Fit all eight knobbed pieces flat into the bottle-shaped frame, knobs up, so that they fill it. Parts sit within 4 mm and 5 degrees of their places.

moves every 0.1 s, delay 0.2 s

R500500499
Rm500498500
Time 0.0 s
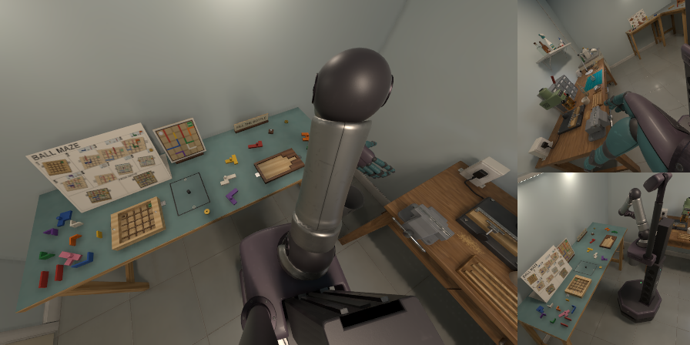C557 R606616339591539514513505401096t515488623i521606624m504606625r487607622l472604602e532533304

Ri498500500m500481499r500489501l500498501
Ri496500500m500456485r500458494l502476507
Ri495500500m502446462r502437467l506446496
Rm502461457r503451448l507440468
Ri498500500m502484471l505464455
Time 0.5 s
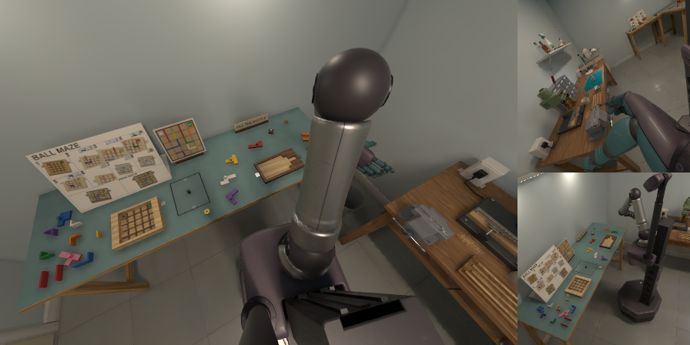C557 R606616339591539514513505401091t515488623i519605624m504582622r487588622l472596606e532533304

Rl501491466
Rm500499494l500501485
Rt500501500i500499500m500500495r500501495l500501494
R500497505499497501500t500512501i500489501
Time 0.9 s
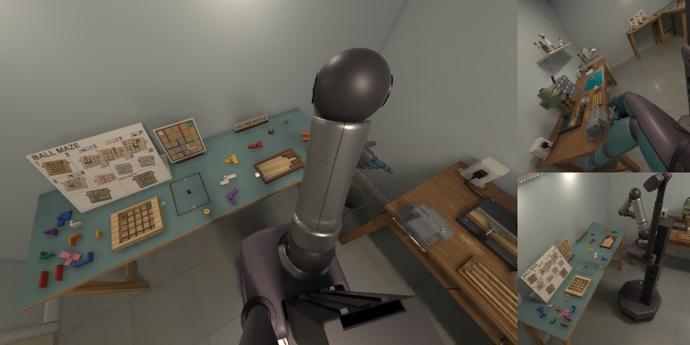C557 R606616339591539514513505401071t515488623i515605624m506544579r490539571l479538565e532533304

R500492515497491502500t500515501i500487501
R498488529495484504500t500514501i500485501
R496484541493477506500t500513500i500486500
R491483550491472507500t500513500i500487500
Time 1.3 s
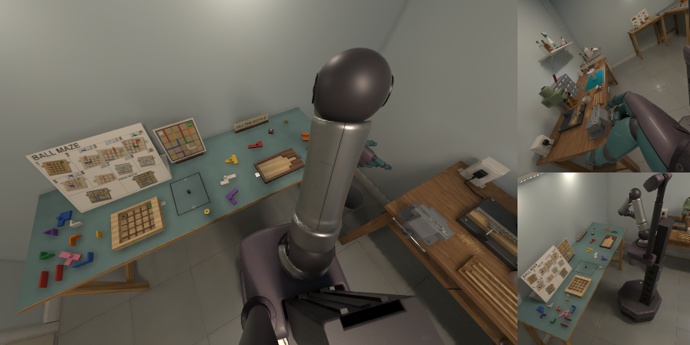C557 R606615341590540517517504401056t515498624i515595625m506544574r490540566l479539560e531533303

R486484555489469507500t500513500i500488500
R480487557487467507500t500511500i500488500
R476490557487466506500t500509500i500489500
R471493555487466506500t500509500i500495500
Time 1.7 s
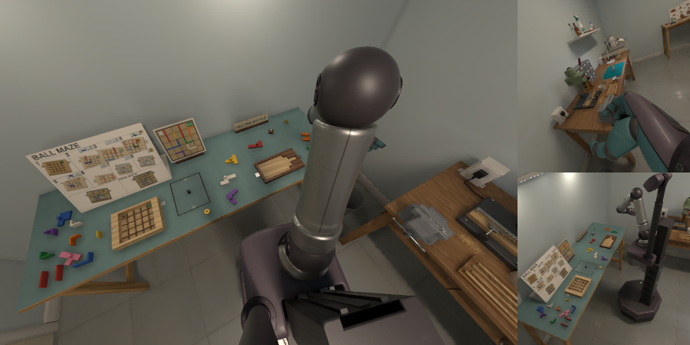C557 R603610358578550538545497411031t515515624i515578625m506544574r490540566l479539560e531531299

R467496552487466506500t500503500i500496500
R461500550487466505500t500504500
R458503546486466505500t500503499i500495499
R454506543487466504500t501511497i501488497m500500497r500500497l500500498
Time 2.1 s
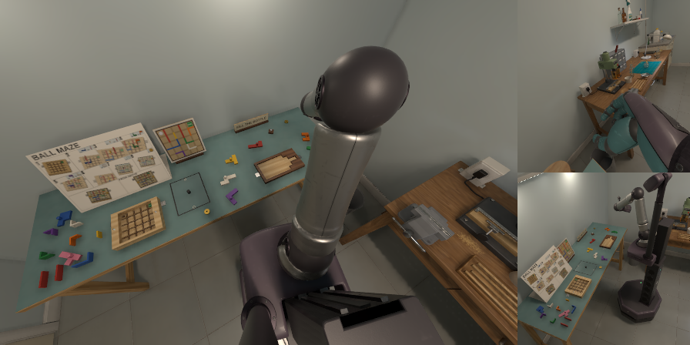C557 R592608378554562556577489437016t515525625i516569625m506543574r490540566l479539560e531529295

R451508539487466504500t500501500i500501500m500500501r500501500l501500500
R447510534487466503500t499497501i499504501m500500501r500500501l500500501
R445512530487466502500l500500501
R442514526488466502500
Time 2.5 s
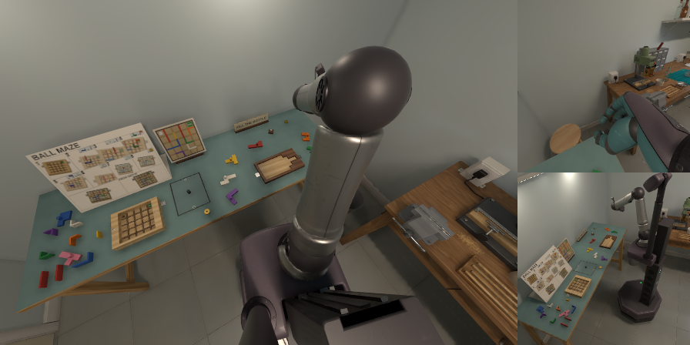C557 R578610393530573561594486470005t516531623i516560624m506543572r490540565l479539558e531529295

R441516522488465502500
R439518517489465502500i500501500
R438519513489465501500
R437521508490465500500
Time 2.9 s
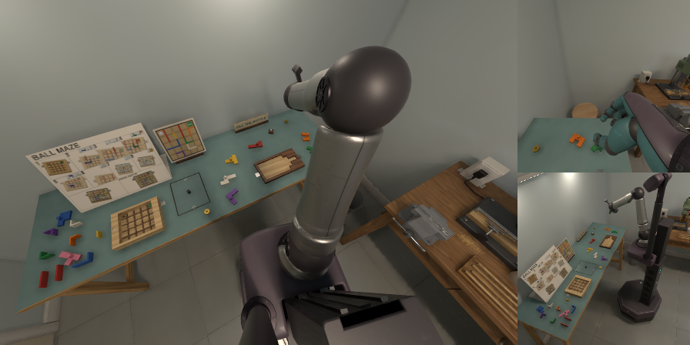C557 R554616405500584554598488518013t515527624i515566625m506543574r490540566l479539560e531529295

R436522504490465500500
R436523499491464500500
R437524495492464500500
R438525491493464500500
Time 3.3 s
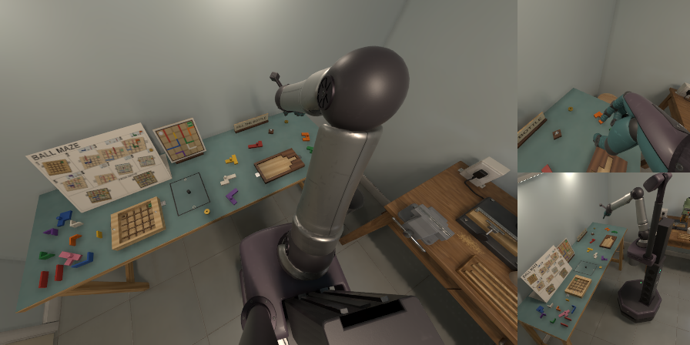C557 R531623408480590538581493558013t515526624i515566625m506543574r490540566l479539560e532530298

R439526487494464500500
R441527483494464500500
R442528480495464499500
R445528477496464499500
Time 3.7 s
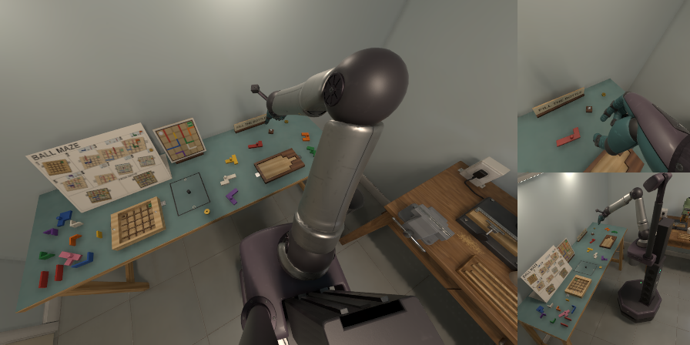C557 R511631406469593521554499584014t515526624i515567625m506543574r490540566l479539560e536533303

R447530474497464500500e528525531
R450530471498463500500
R452532469499463500500
R455532468500463500500
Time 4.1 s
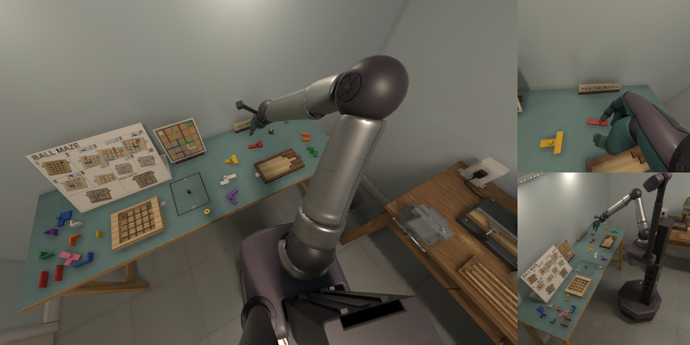C557 R489643397466594498508505600014t515526624i515567625m506543574r490540566l479539560e545539312

R458534466501464501500
R462535465502464501500e531558539
R465537463502464501500e527564538
R470537465503465501500e525568534
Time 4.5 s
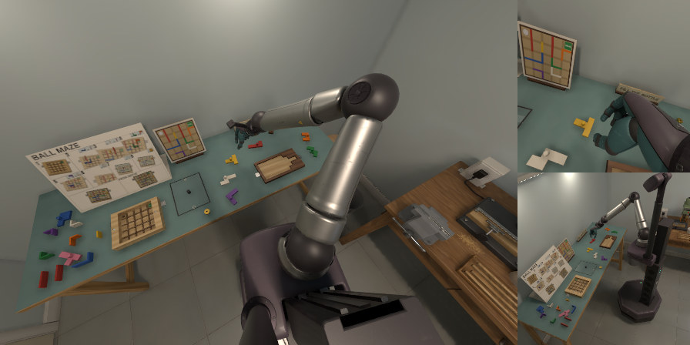C557 R472654385471594483464506593014t515526624i515567625m506543574r490540566l479539560e556553325

R475536467503468502500e522574530
R481531472503473502500e517569523
R486525477503478502500e514561516
R491517485502485501500e508543510
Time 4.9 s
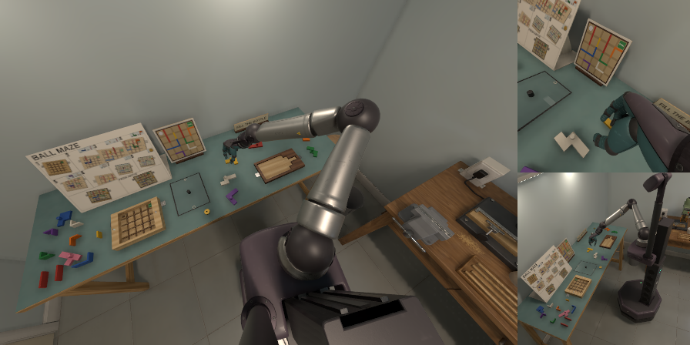C557 R461667373479595475429503571014t515526624i515567625m506543574r490540566l479539560e565576337

R496509492e504525505
hold
hold
hold
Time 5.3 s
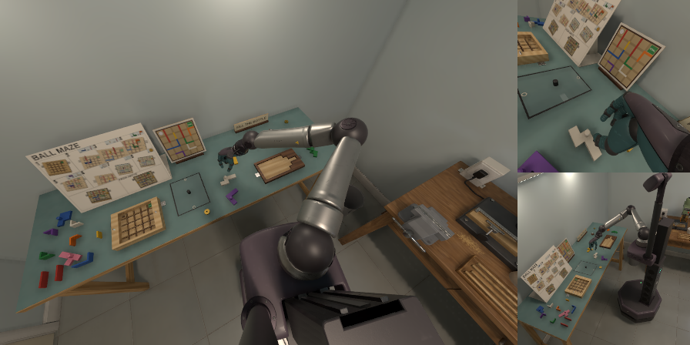C557 R458675367483595474416500554014t515526624i515567625m506543574r490540566l479539560e568593341

hold
hold
R501499498
hold
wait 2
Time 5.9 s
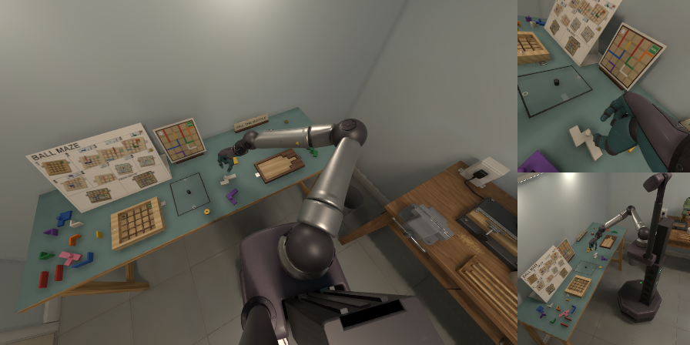C557 R458675367483595473416500554014t515526624i515567625m506543574r490540566l479539560e569593341

R500501499
R499509496e500509502
R498518492e499517504
R497526490e497517505
R497528490e492512506
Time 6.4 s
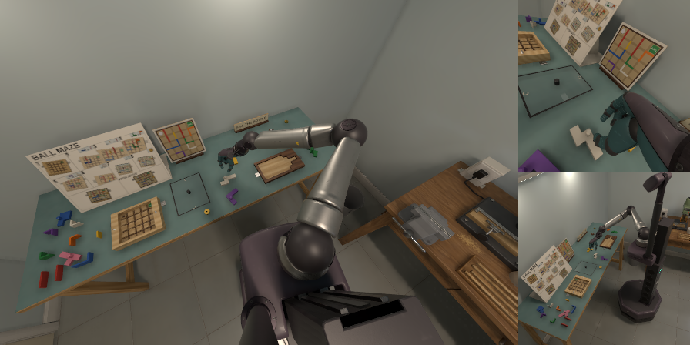C557 R458675367483595474416500554014t515526624i515567625m506543574r490540566l479539560e569593341

R497525491e492506505
R497518493e491505505
R498510496501501500500e495504503
Re499501501
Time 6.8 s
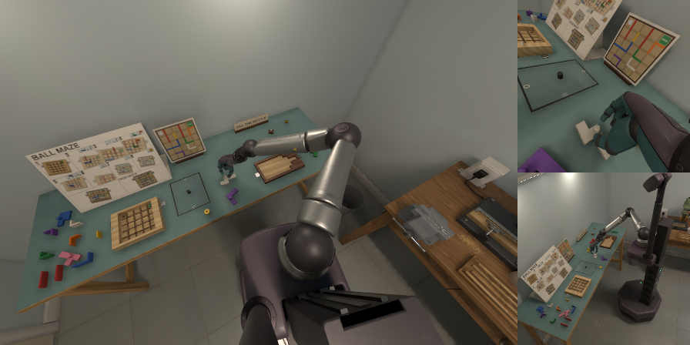C557 R456685363483595473416500554014t515526624i515567625m506543574r490540566l479539560e567598343

hold
R501499499500500500500t500506500i500496500
hold
Rt500505500i500496500
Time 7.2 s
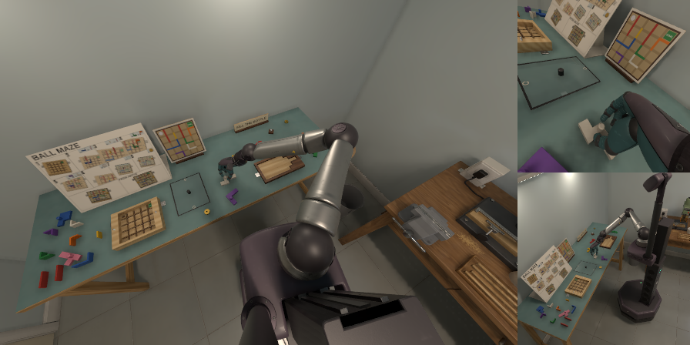C557 R456687363483595474416500555014t515526624i515567625m506543574r490540566l479539560e566599344

Rt500505500i500495500
Rt500505500
Rt500505500i500495500
R500500499t500502499i500498499
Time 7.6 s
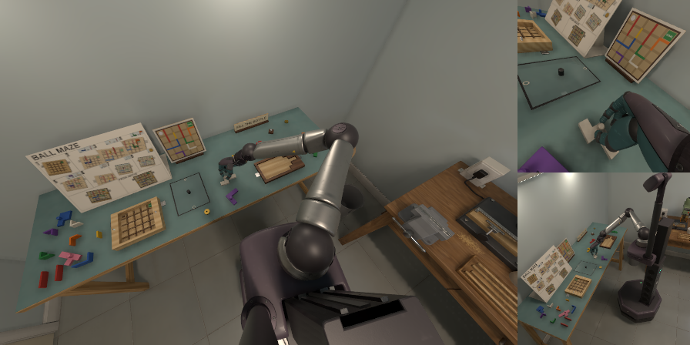C557 R456687363483595474416500555004t515533625i516562625m506543574r490540566l479539560e566599344

Rt501506498i501494498m500500498r500500498l500500499
Rt501507497i501493497m500500497r500500497l501500497
Ri501493498m500500497r500500497
Rm500500497r500500497l501501497
Rm500500497r500500497
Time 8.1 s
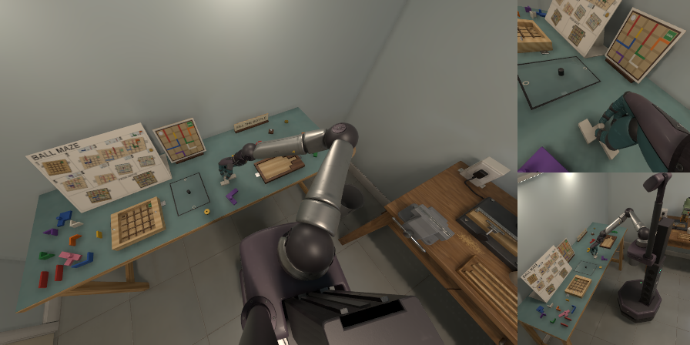C557 R456687363483595474416500555001t515535624i516559625m506544572r490540564l479539558e566599344

Rm500500497r500500497l500500498
Rt501507498m500500497r500500497l500500498
R500497499
R500488499m500500497r500501498l500501498
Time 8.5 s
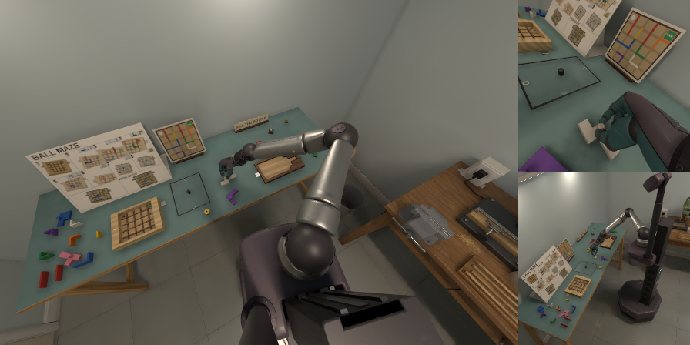C557 R456687363483595474416500555001t515535624i516559625m506544568r490540560l479540555e566599344

R502476500500501500500
R508464501500508500500
R516458502500516500500r499501499e500438482
R524465503500523500500e497430477
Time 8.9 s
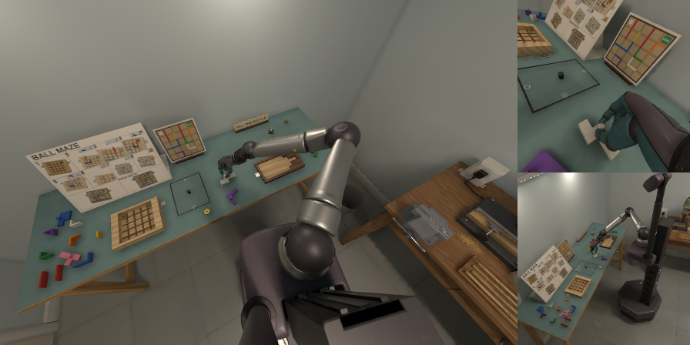C557 R456684363483595474416500555001t515535624i516559625m506544566r491541558l479541553e567597343

R529477502500525500500e508453477
R533489502499528500500e521482480
R535494503499531500500e533508484
R535496505500534500500
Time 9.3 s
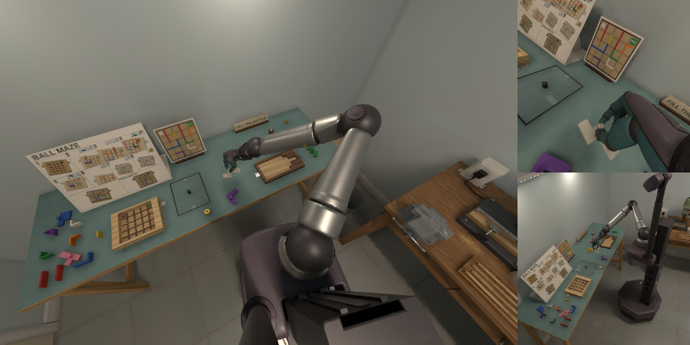C557 R464672364477595480434500575001t515535624i516559625m506544565r490541558l479541552e568577336

R534497505501535501500
R532498505501535501500e524524493
R531499504501535501500e516520496
R530499504500535500500e508515500
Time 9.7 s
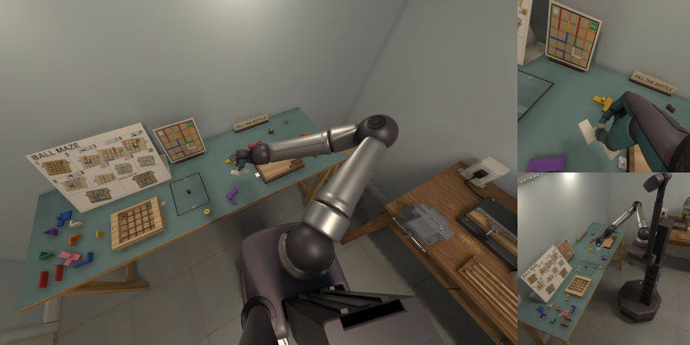C557 R476671366470595490468500595001t515535624i516559625m506544565r490541558l479541552e579581331

R529499503500535500500e501511503
R528500503500535499500e495508507
R528500502500535499500e492506508
R527500502500535499500e489505510
